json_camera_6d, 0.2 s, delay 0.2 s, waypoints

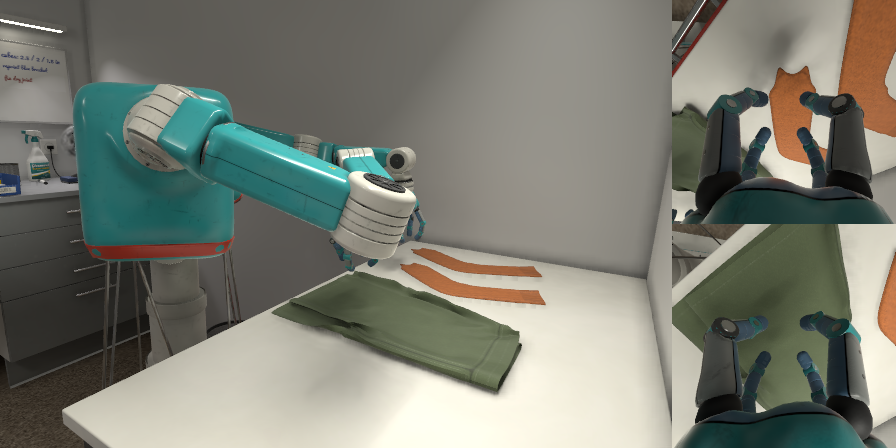R 45 76 918, 3 89 46, 92 15 -36, 50, tips 0 -32 123, 32 0 123, 0 32 123, -32 0 123. L 198 33 1191, 9 97 21, 46 -23 86, 50, tips 0 31 123, 31 0 123, 0 -32 123, -32 0 123. Base. Camera 1177, 2 -98 -21
{"right": {"position": [0.045, 0.076, 0.918], "rotation": [0.390, -0.435, 0.812, 0.920, 0.151, -0.361], "gripper": 0.050, "thumb": [0.000, -0.032, 0.123], "index": [0.032, 0.000, 0.123], "middle": [0.000, 0.032, 0.123], "ring": [-0.032, 0.000, 0.123]}, "left": {"position": [0.198, 0.033, 1.191], "rotation": [-0.882, -0.016, 0.472, 0.463, -0.227, 0.857], "gripper": 0.050, "thumb": [0.000, 0.031, 0.123], "index": [0.031, 0.000, 0.123], "middle": [0.000, -0.032, 0.123], "ring": [-0.032, 0.000, 0.123]}, "base": [0.000, 0.000, 0.000]}

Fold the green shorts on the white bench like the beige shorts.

{"right": {"position": [0.118, 0.094, 0.890], "rotation": [0.344, -0.398, 0.850, 0.938, 0.113, -0.327], "gripper": 0.049, "thumb": [0.000, -0.031, 0.123], "index": [0.032, 0.000, 0.123], "middle": [0.000, 0.031, 0.123], "ring": [-0.031, 0.000, 0.122]}, "left": {"position": [0.175, 0.044, 1.172], "rotation": [-0.955, -0.005, 0.297, 0.291, -0.211, 0.933], "gripper": 0.050, "thumb": [0.000, 0.031, 0.123], "index": [0.032, 0.000, 0.123], "middle": [0.000, -0.032, 0.123], "ring": [-0.032, 0.000, 0.123]}, "base": [0.000, 0.000, 0.000]}
